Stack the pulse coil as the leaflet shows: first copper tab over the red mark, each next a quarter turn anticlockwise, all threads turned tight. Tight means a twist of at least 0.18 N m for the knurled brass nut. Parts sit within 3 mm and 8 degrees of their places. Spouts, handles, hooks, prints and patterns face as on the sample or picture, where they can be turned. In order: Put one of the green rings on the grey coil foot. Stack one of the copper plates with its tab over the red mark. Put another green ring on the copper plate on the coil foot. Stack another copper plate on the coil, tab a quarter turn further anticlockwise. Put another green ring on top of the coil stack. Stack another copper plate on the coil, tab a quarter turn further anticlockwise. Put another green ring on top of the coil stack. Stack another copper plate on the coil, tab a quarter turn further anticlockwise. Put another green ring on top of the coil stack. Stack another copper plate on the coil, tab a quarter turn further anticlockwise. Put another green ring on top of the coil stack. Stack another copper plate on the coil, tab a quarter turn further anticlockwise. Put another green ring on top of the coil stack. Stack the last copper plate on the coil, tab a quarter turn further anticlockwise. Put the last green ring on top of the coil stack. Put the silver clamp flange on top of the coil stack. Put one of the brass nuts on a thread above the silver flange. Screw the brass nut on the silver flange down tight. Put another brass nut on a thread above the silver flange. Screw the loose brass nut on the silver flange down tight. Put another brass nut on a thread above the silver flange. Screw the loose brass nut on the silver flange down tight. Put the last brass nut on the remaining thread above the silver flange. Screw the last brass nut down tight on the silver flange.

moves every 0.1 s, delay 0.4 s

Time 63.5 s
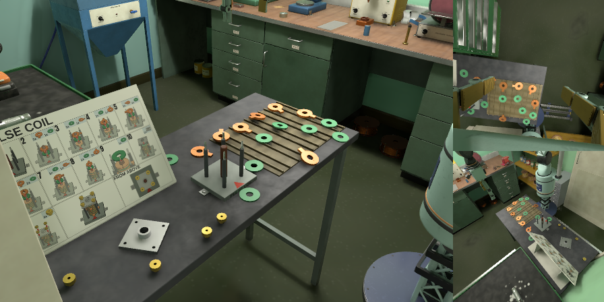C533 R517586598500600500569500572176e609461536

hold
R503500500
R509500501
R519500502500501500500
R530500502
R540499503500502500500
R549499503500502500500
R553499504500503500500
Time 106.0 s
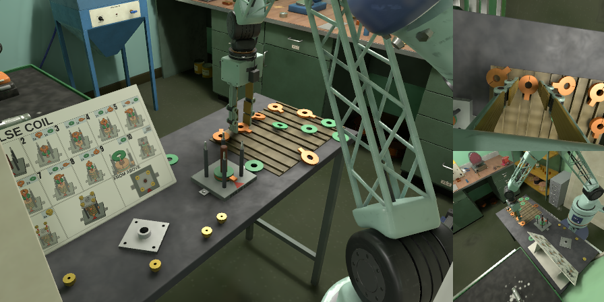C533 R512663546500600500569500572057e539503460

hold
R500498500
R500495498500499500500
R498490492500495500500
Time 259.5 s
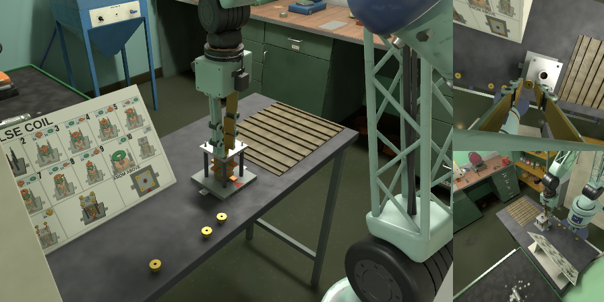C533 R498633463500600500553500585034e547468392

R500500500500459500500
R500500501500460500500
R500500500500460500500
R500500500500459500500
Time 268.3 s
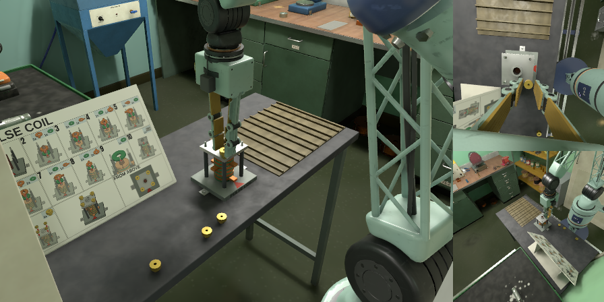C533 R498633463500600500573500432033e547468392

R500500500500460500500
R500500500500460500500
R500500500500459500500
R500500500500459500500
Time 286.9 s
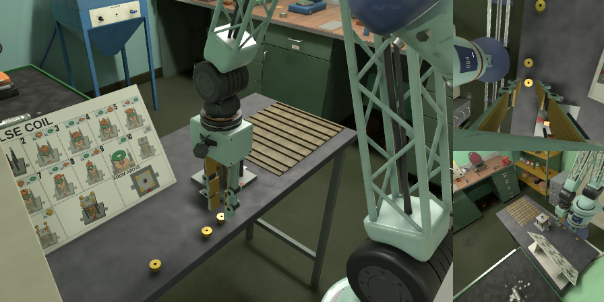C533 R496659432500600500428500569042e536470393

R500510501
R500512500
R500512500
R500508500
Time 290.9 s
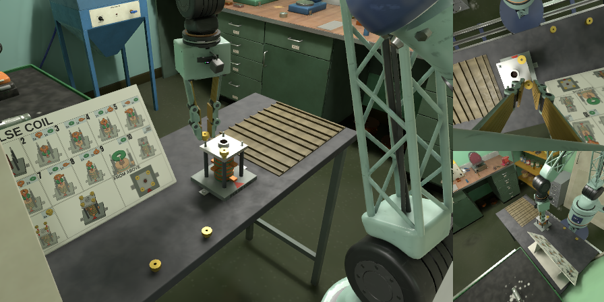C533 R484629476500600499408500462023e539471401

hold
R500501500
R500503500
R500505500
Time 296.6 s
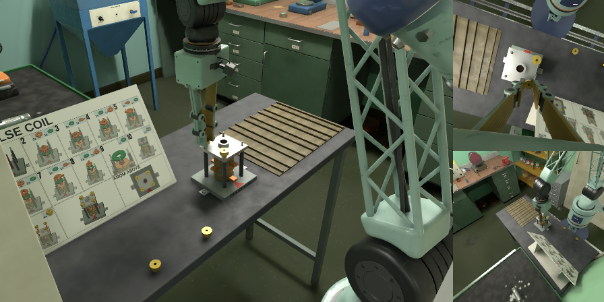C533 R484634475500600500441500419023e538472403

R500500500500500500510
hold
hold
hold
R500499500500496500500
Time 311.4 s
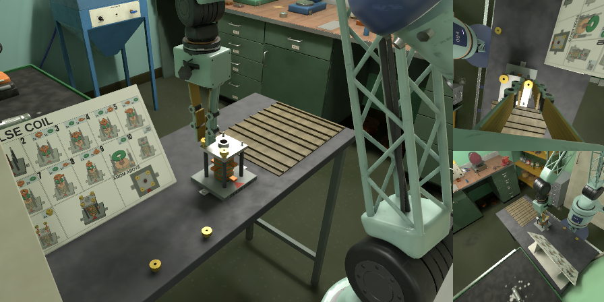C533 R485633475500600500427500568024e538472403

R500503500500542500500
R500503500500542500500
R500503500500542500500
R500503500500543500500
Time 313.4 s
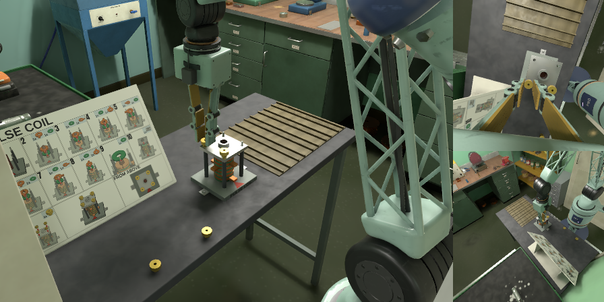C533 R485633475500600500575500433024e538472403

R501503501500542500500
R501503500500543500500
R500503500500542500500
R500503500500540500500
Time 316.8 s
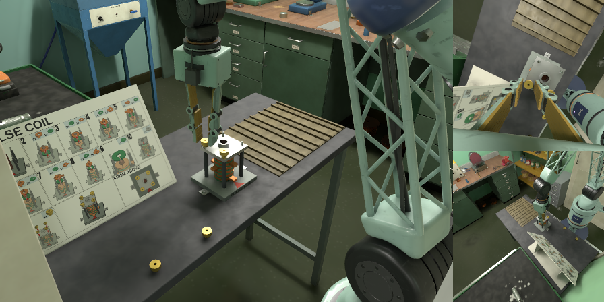C533 R485633475500600500593500462033e538472403

R500500500500458500500
R500500500500459500500
R500500500500459500500
R500500500501459500500
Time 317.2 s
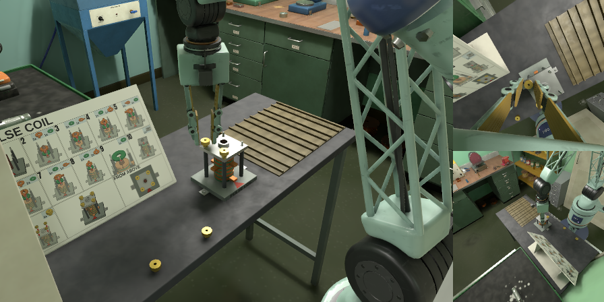C533 R485633475500600500597500523033e538472403

R500501500501459500500
R500500500500458500500
R500500501500458500500
R500500500500459500500
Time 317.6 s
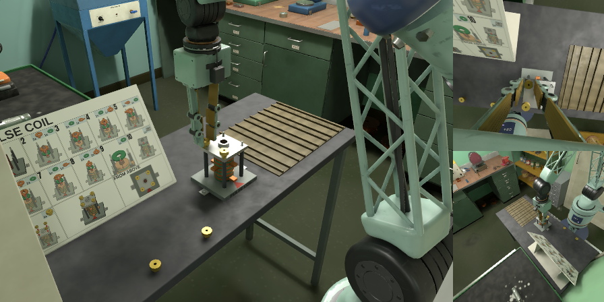C533 R485633475500600500565500576033e538472403

R500500500500459500500
R500500500500459500500
R501500500500459500500
R500500500500458500500
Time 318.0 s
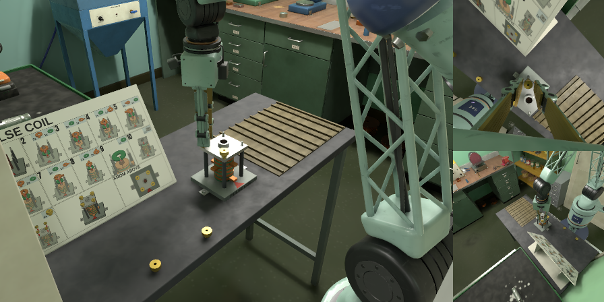C533 R485633476500600500508500600033e538472403

R500500500500458500500
R500500500501460500500
R500500500501468500500
R500500500500478500500
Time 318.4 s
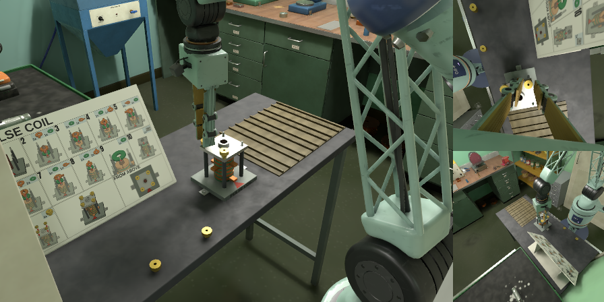C533 R485633476500600500448500586033e538472403

R500500500500489500500
hold
hold
hold
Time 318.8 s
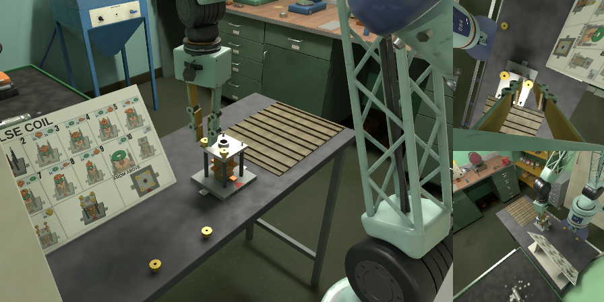C533 R485633475500600500412500547033e538472403

R500500500500501500488
hold
hold
R500500500500500500492
hold
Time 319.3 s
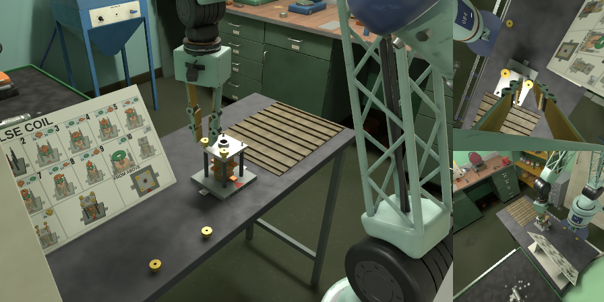C533 R485633475500600500409500542033e538472403

hold
R500500500500501500504
R500502500500507500500
R500503500500516500500
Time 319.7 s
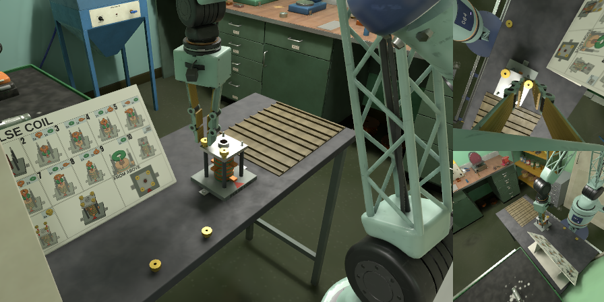C533 R485633475500600500410500543024e538472403

R500503500500527500500
R500503500500535500500
R500503500500539500500
R500503500500540500500
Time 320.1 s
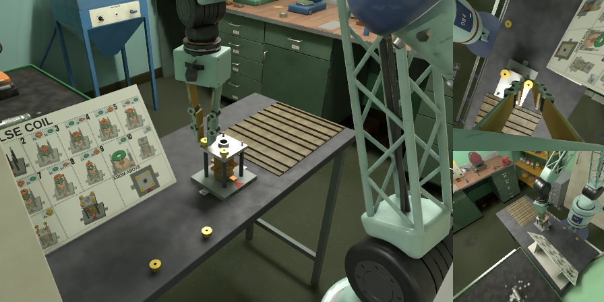C533 R485633475500600500411500546024e538472403

R500503500500539500500
R500503500500539500500
R500503500500540500500
R500503500500540500500
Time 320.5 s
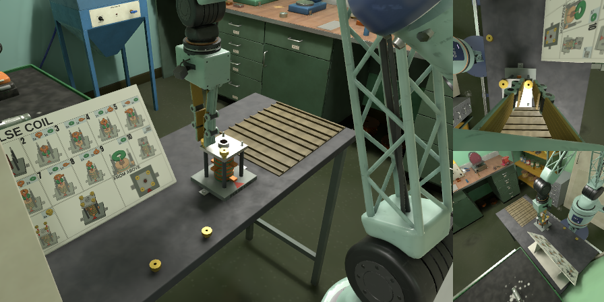C533 R485633475500600500443500582024e538472403

R500503500500539500500
R500503500500539500500
R500503501500540500500
R500503501500540500500
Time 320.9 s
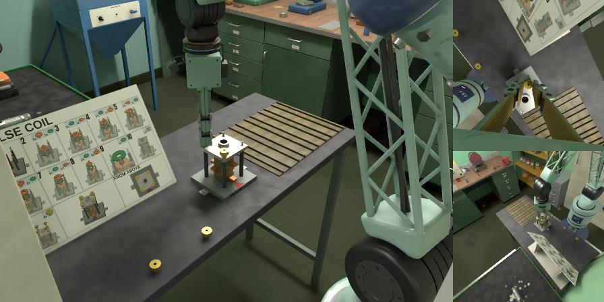C533 R485633475500600500498500600024e538472403

R500503501500539500500
R500503501500539500500
R500503501500540500500
R500503501500540500500
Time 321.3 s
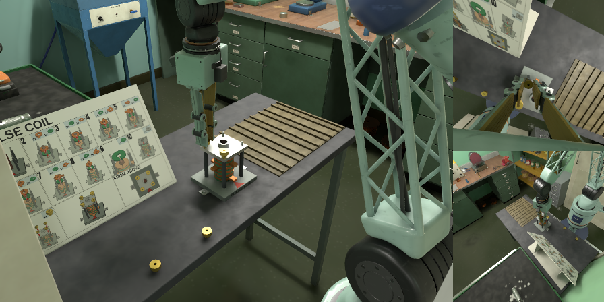C533 R485633475500600500553500585024e538472403

R500503501500540500500
R500503501500540500500
R500503501500539500500
R500503501500539500500
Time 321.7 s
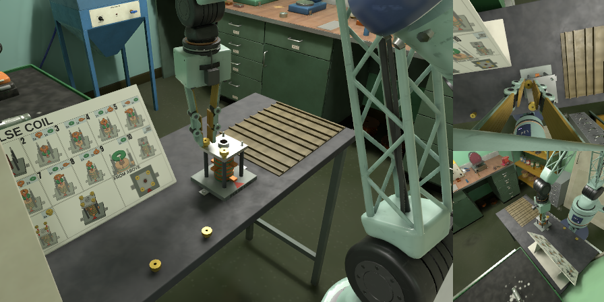C533 R485633475500600500591500541024e538472403

R500503501500540500500
R500503501500540500500
R500503501500540500500
R500503501501540500500
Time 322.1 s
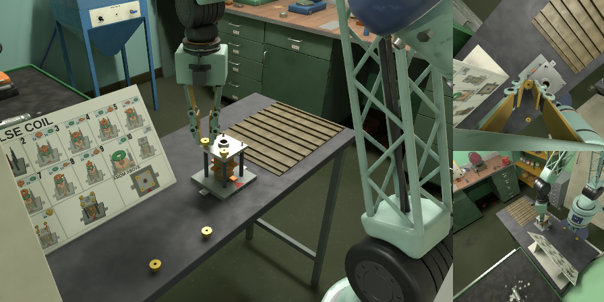C533 R485633475500600500599500484024e538472403

R500503501501541500500
R500503500500540500500
R500501500500532500500
R500500500500524500500
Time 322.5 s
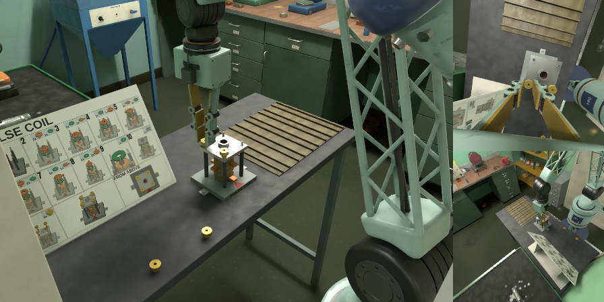C533 R485633475500600500574500432024e538472403

R500499500500514500500
hold
hold
R500499500500503500500
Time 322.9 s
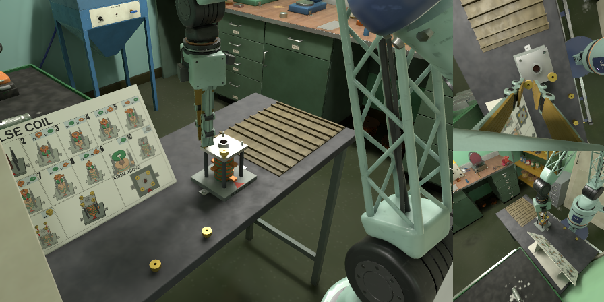C533 R485634475500600500530500405024e538472403

hold
R500499500500503500511
hold
hold
hold
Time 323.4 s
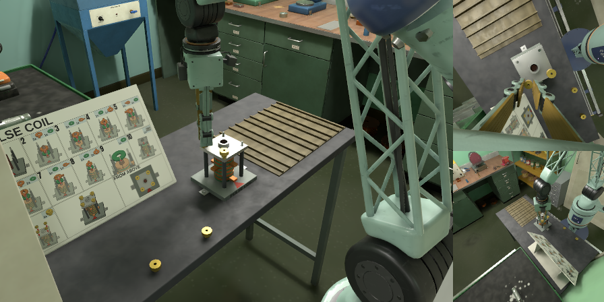C533 R485634475500600500520500402024e538472403

hold
hold
R500496499500499500507
R500492498500497500500
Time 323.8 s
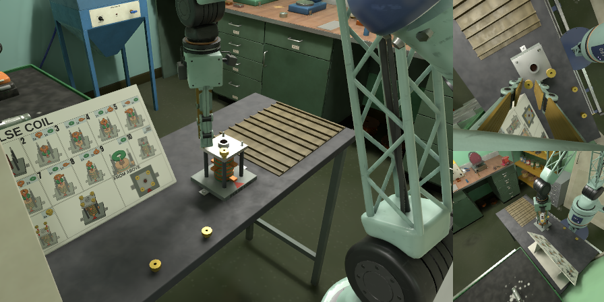C533 R485633475500600500518500402035e538472403

R500490492500490500500
R501493486500482500500
R501496478500474500500
R501499473500467500500
R501500469499462500500
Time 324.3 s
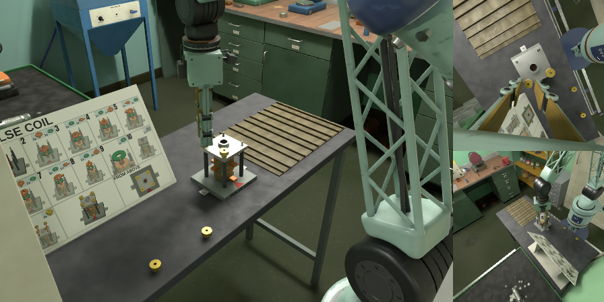C533 R485632475500600500520500402042e539472402

R502500468499461500500
R501502468499461500500
R502505467499461500500
R501511468499461500500
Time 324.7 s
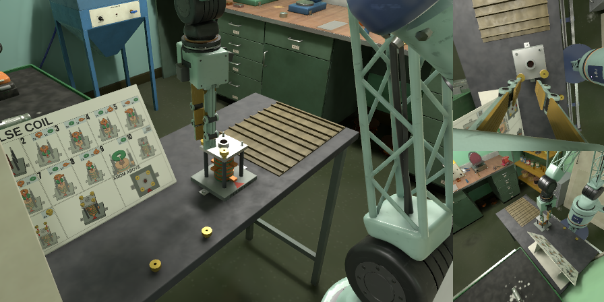C533 R485630466500600501554501416042e541469395

R501517468498461500500
R501524468498460500500
R502529468498461500500
R502532467499461500500
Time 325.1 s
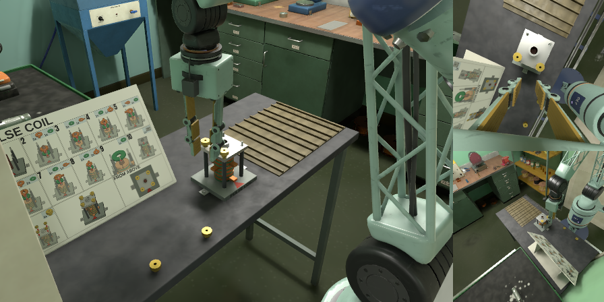C533 R486631452500600501592500460042e545467387

R502533468499461500500
R502530469499462500500
R501526471498464500500
R501520475498471500500
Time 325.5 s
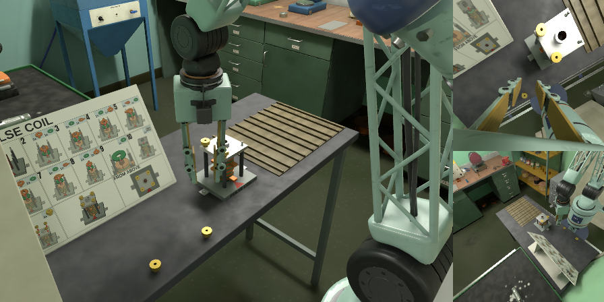C533 R486640439500600501598500518042e542467385

R501514482499479501500
R501508489499487501500
R500505496
R500503499498499500500
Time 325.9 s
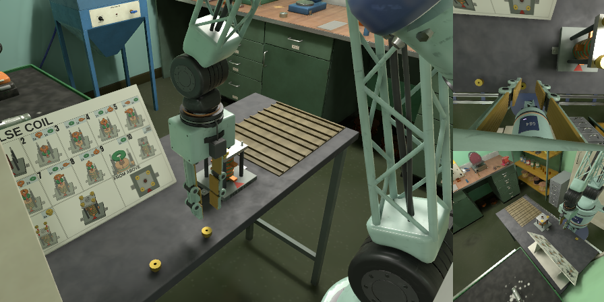C533 R487654425501600501572499569042e535469386

hold
hold
hold
R499500500500497500500
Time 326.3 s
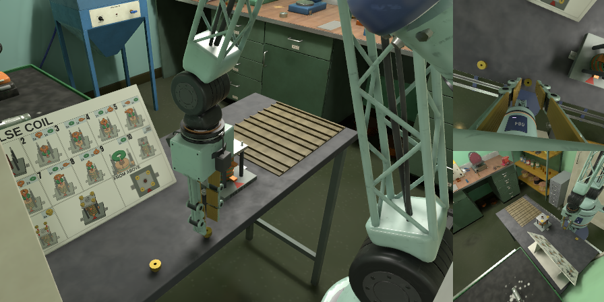C533 R487658420500600501556499583042e532470386

R500500500500493500500
R500500500500489500500
R500500500500486500500
R500500500500484500500
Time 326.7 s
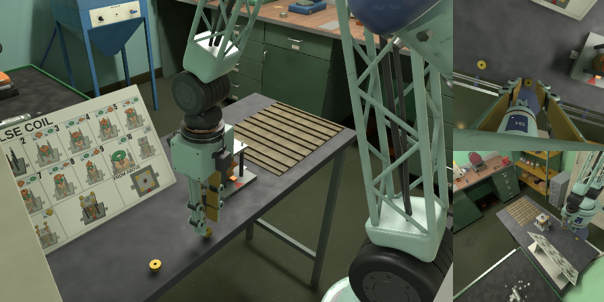C533 R487658420500600500556500583042e532470387

R500501500500484500500
R500503500500488500500
R500507500500492500500
R500510500
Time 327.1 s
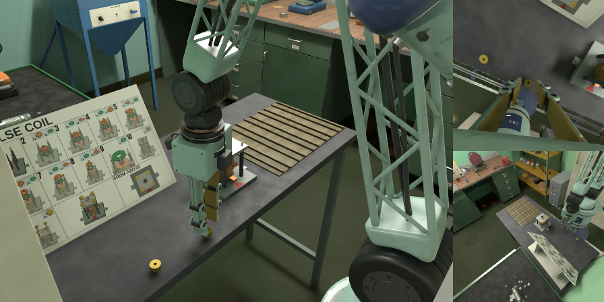C533 R487658420500600500542500591042e531470387

R500512500
R500511500
R500507500
R500503500
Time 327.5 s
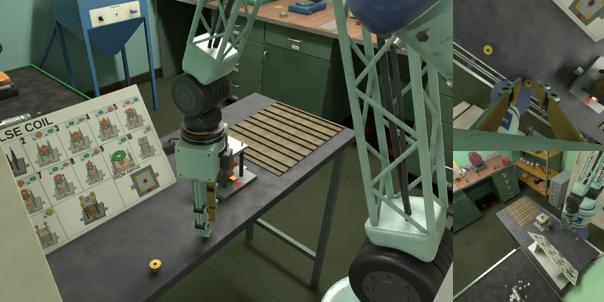C533 R487660420500600500525500597042e530470388

hold
hold
hold
R500500500500500500472
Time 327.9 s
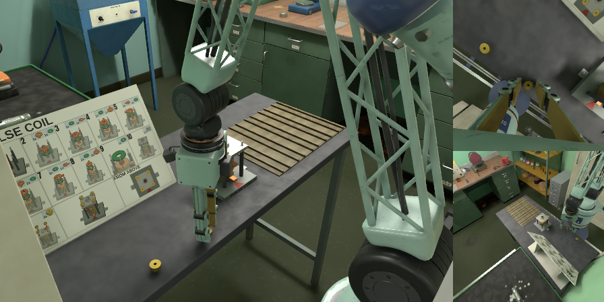C533 R487664420500600500524500597042e526472391

hold
hold
hold
hold
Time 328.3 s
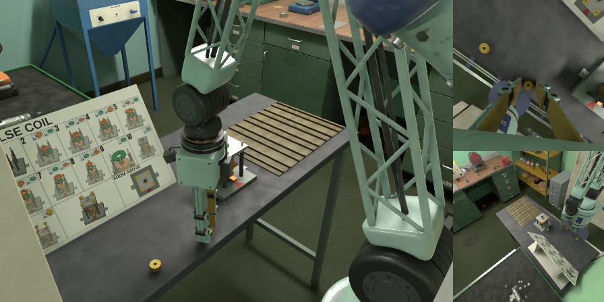C533 R487664420500600500524500597042e526472391

hold
hold
hold
R500499500
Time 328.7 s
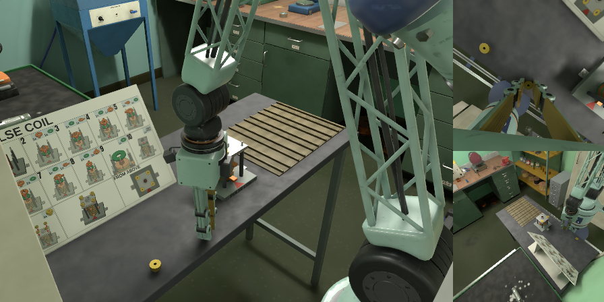C533 R487665420500600500524500597025e526472391

R500496500
R501491502500498500500
R501482506500495500500
R502474511500491500500
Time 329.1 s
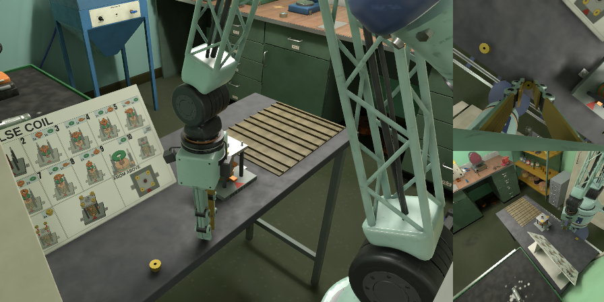C533 R487665420500600500524500597024e526472391

R503466517500485500500
R503462524500479500500
R504459531501474500500
R505459535501471499500
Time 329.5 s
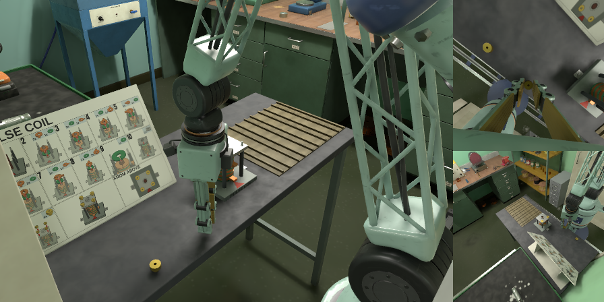C533 R487659422500600500519500598024e530471389

R506461536501469499500
R505466536502469499500
R505475536502469498500
R505483537502469498500
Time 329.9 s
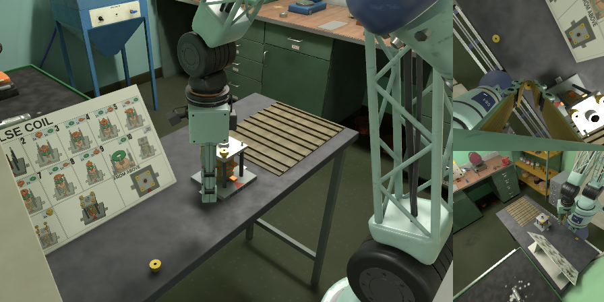C533 R489642432499600499486501599024e543466383

R505492538501469499500
R505497537501468500500
R505500537502468500500
R506501536502469499500
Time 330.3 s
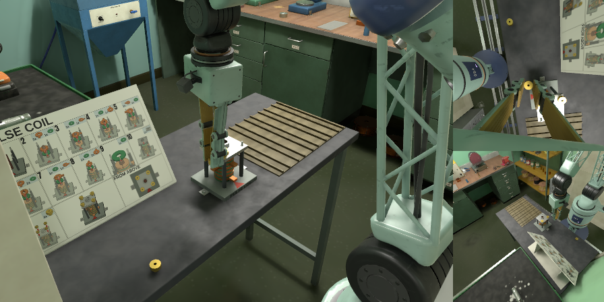C533 R491629448499600499443500582024e550465382

R505501536502469499500
R505501536502469500500
R505501536502469500500
R505501535502471500500
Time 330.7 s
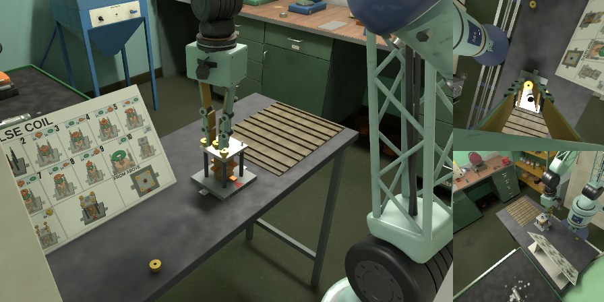C533 R493627463499600498412500547024e548467390

R504501530502474499500
R504501524502479499500
R502504517502485500500
R502506511501491500500
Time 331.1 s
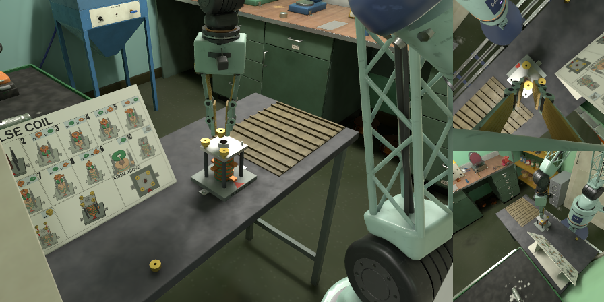C533 R496627478499600498400499503024e545470399

R501504506501496500500
R500503502
hold
hold
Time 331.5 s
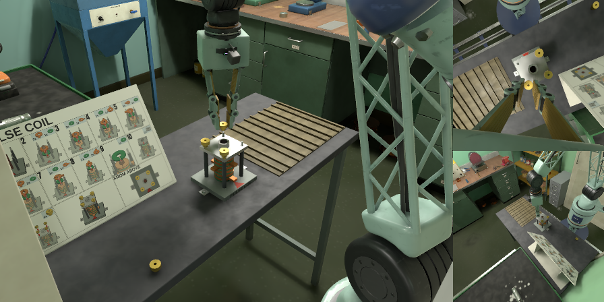C533 R497628487500600499403500476024e544472406

R500500500
hold
hold
hold
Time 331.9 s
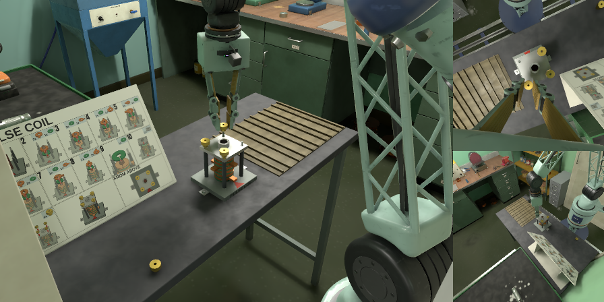C533 R497629488500600500404500474024e543472407

R500501500
R500503500
R500505500
R500506500
R500507500
R500507500
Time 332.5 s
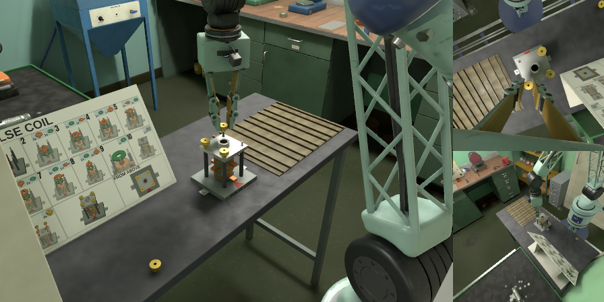C533 R497630488500600500404500474024e543472407

R500506500
R500504500
R500502500
hold
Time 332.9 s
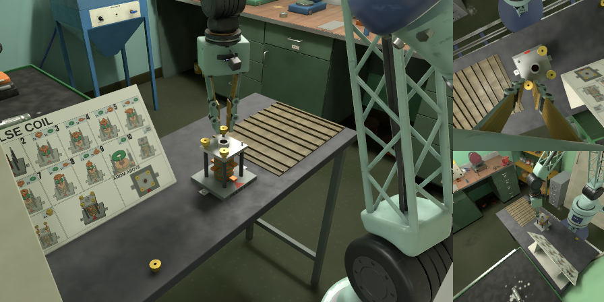C533 R497632488500600500404500474024e542473409

hold
R500503501500507500500
R500503501500516500500
R500504501500528500500
